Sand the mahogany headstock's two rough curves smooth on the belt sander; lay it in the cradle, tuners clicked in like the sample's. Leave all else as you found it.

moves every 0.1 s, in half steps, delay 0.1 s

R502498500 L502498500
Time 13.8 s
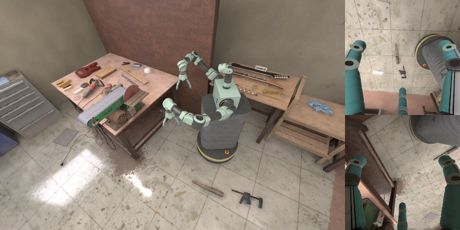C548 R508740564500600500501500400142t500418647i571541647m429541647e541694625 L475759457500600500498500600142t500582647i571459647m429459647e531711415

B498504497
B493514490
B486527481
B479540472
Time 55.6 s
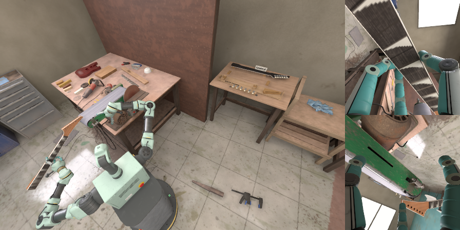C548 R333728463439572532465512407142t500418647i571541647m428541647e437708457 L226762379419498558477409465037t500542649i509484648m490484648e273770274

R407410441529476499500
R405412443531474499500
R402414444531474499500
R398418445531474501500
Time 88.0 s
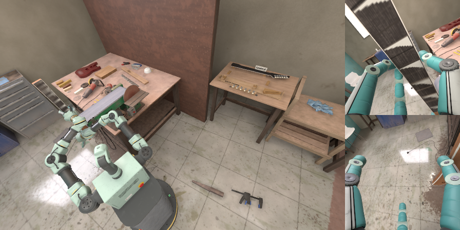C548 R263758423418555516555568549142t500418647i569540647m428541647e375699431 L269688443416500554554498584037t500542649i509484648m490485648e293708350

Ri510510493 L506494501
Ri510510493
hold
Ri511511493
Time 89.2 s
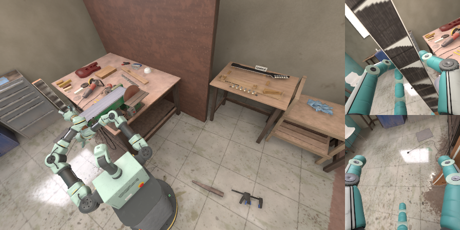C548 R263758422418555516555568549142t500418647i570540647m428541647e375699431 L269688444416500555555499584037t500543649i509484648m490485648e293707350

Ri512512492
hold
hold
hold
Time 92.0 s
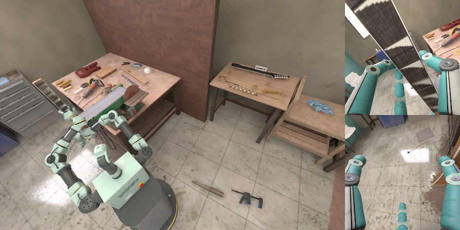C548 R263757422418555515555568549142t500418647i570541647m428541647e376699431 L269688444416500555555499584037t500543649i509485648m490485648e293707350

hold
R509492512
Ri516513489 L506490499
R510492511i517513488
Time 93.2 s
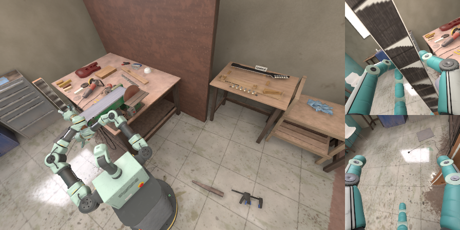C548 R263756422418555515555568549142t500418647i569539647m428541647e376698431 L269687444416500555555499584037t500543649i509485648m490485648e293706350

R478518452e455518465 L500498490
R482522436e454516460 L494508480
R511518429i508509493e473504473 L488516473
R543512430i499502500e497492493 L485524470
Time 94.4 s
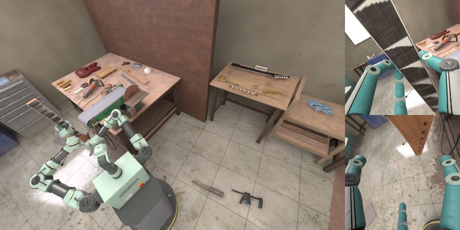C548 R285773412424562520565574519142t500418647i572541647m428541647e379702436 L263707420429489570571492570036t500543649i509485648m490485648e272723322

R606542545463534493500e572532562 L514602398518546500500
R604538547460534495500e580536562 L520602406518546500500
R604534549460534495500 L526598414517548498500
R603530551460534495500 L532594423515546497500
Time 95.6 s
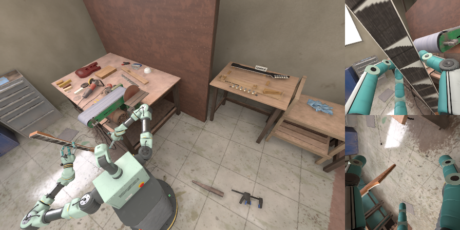C548 R334788437440579511558553439142t500418647i571541647m428541647e426719461 L270737394469476592594481527036t500543649i509485648m490485648e269749272

R538504521486512499500
hold
hold
hold
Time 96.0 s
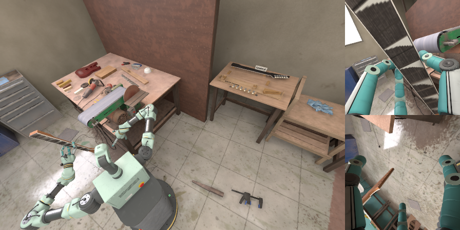C548 R340790440441580509554547430142t500418647i571541647m428541647e437722461 L270737394469476592594481527036t500543649i509485648m490485648e269749272

hold
hold
hold
L502494500
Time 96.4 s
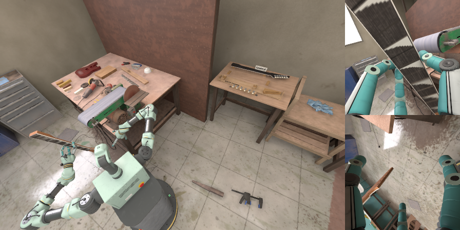C548 R340790440441580509554547430142t500418647i571541647m428541647e437722461 L270737394469476592594481527036t500543649i509485648m490485648e269749272

hold
hold
L500494498
hold
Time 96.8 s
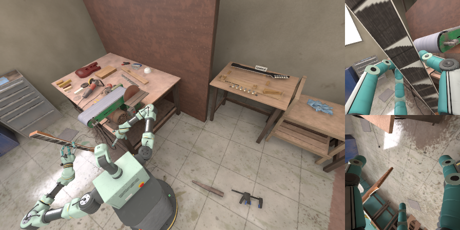C548 R340790440441580509554547430142t500418647i571541647m428541647e437722461 L270737394469476592594481527036t500543649i509485648m490485648e269749273

hold
L502494499
hold
hold
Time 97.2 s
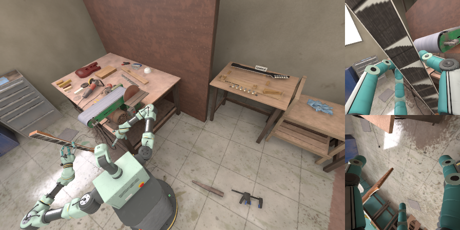C548 R340790440441580509554547430142t500418647i571541647m428541647e437722461 L270737394469476592594481527036t500543649i509485648m490485648e269749272

hold
hold
hold
hold
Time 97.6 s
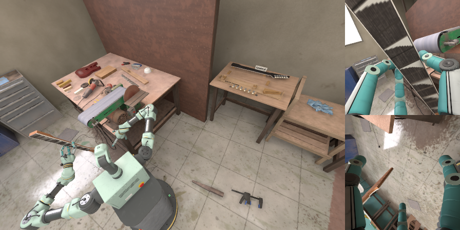C548 R340790440441580509554547430142t500418647i571541647m428541647e437722461 L270737394469476592594481527036t500543649i509485648m490485648e269749272

hold
hold
hold
hold
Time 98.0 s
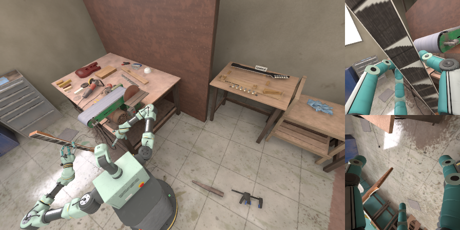C548 R340790440441580509554547430142t500418647i571541647m428541647e437722461 L270737394469476592594481527036t500543649i509485648m490485648e269749272

hold
hold
hold
hold
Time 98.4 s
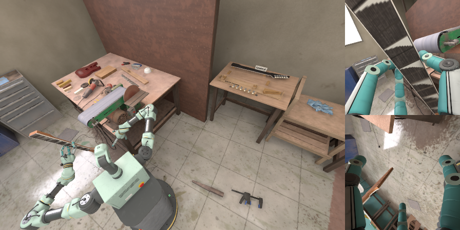C548 R340790440441580509554547430142t500418647i571541647m428541647e437722461 L270737394469476592594481527036t500543649i509485648m490485648e269749272

hold
hold
hold
hold
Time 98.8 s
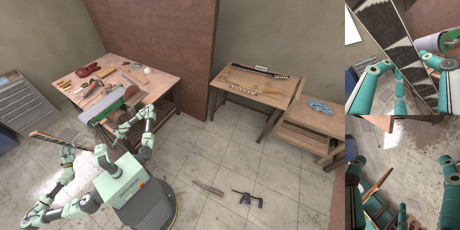C548 R340790440441580509554547430142t500418647i571541647m428541647e437722461 L270737394469476592594481527036t500543649i509485648m490485648e269749272

hold
hold
hold
hold
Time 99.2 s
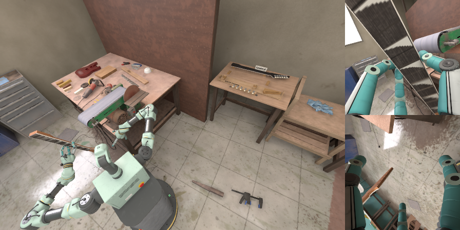C548 R340790440441580509554547430142t500418647i571541647m428541647e437722461 L270737394469476592594481527036t500543649i509485648m490485648e269749272

hold
hold
hold
hold
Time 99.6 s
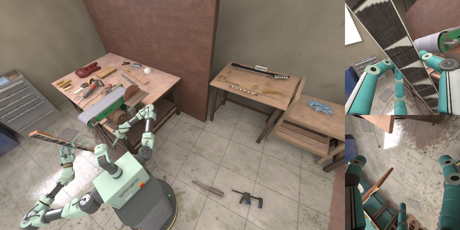C548 R340790440441580509554547430142t500418647i571541647m428541647e437722461 L270737394469476592594481527036t500543649i509485648m490485648e269749272

hold
hold
hold
hold
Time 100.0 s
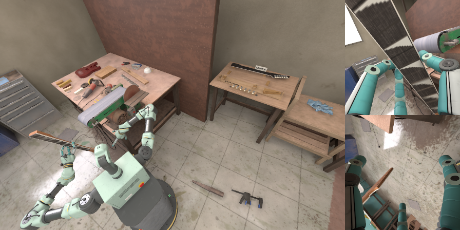C548 R340790440441580509554547430142t500418647i571541647m428541647e437722461 L270737394469476592594481527036t500543649i509485648m490485648e269749272

hold
hold
hold
hold
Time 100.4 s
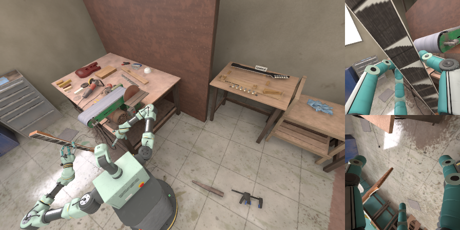C548 R340790440441580509554547430142t500418647i571541647m428541647e437722461 L270737394469476592594481527036t500543649i509485648m490485648e269749272

hold
hold
hold
hold
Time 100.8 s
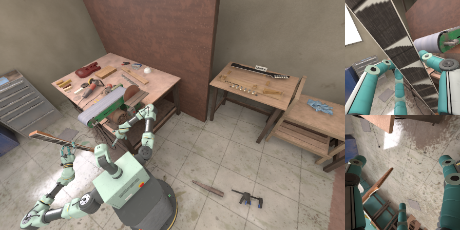C548 R340790440441580509554547430142t500418647i571541647m428541647e437722461 L270737394469476592594481527036t500543649i509485648m490485648e269749272

hold
hold
hold
hold
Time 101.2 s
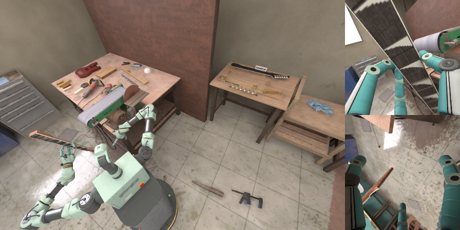C548 R340790440441580509554547430142t500418647i571541647m428541647e437722461 L270737394469476592594481527036t500543649i509485648m490485648e269749272

hold
hold
hold
hold
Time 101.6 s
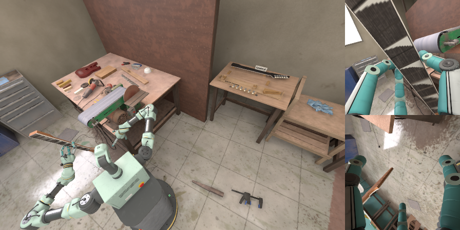C548 R340790440441580509554547430142t500418647i571541647m428541647e437722461 L270737394469476592594481527036t500543649i509485648m490485648e269749272

hold
hold
hold
hold
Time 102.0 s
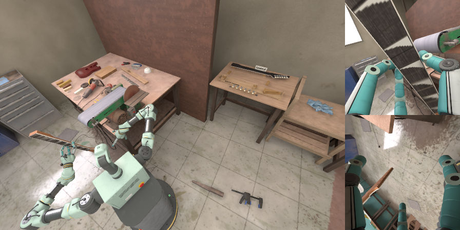C548 R340790440441580509554547430142t500418647i571541647m428541647e437722461 L270737394469476592594481527036t500543649i509485648m490485648e269749272

R512504501494504501500 L509494496506506499500
R523514505485510503500 L517494496512512501500
R538526511476518507500 L529496492522522503500
R547534517467524509500 L539498491528530504500
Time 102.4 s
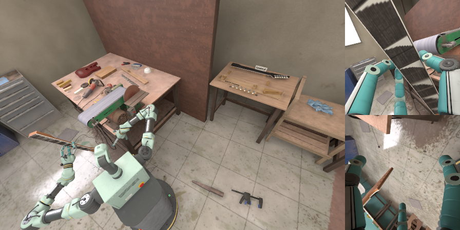C548 R341791441441580507552544427142t500418647i571541647m428541647e438723461 L271737394472472592595481523036t500543649i509485648m490485648e269750272

R555538521463528510500 L548504489530536505500
R558538524460530511500 L552512488530538505500
R558538526462532512500 L559522487526542504500e512556501
R557536528463532510500e576538483 L562530488524542504500e509546506
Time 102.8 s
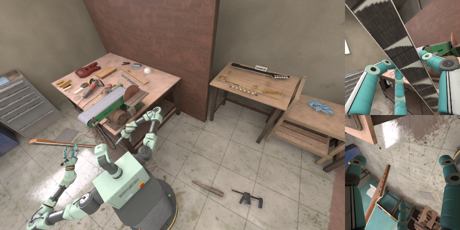C548 R350797444437578500538531413142t500418647i571541647m428541647e451731461 L279738392490457590598481502036t500543649i509485648m490485648e271759270

R557534530463534510500 L569536487522544503500
R554532531461534509500 L575544489520546503500
R554530533463534510500 L581552488518548502500
R553528535463534508500 L585560489514550503500
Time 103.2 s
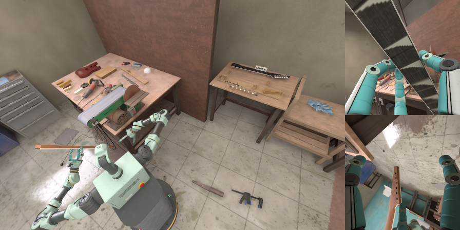C548 R358803449433574496519512403142t500418647i571541647m428541647e463737458 L289744390512447584596484476036t500543649i509485648m490485648e272766271

R553524537463534508500 L585566489510550502500
R552522541463534508500 L583570489507548504500
R551520545466534506500 L572562490503540503500
R550516549466536506500 L557548493501532502500
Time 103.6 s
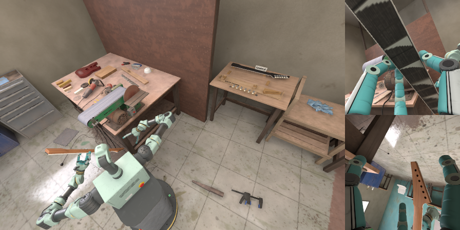C548 R367808456428570494498490401142t500418647i571541647m428541647e475742452 L305757388537443573585488448036t500543649i509485648m490485648e273771278

R550512551466536504500 L536528494
R547508554466538504500
R546504558467538502500
R545500564469540503500
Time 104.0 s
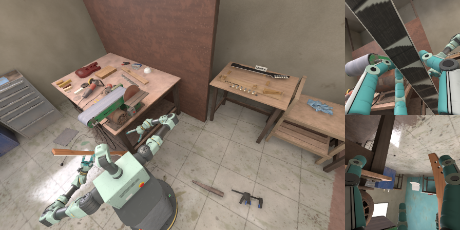C548 R374810464426567496481473406142t500418647i571541647m428541647e480743450 L309761388543443570580488442036t500543649i509485648m490485648e273773280

R543494570469540501500
R540488573469540499500
R537480580470540497500
R535474586472542496500
